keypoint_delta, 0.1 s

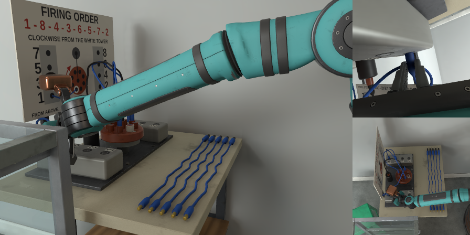R -349 243 804, -60 42 68, -75 0 -67, 15. Camera 1142, 0 22 97, 100 0 0

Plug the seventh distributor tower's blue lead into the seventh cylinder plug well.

R500498500488500490511500510
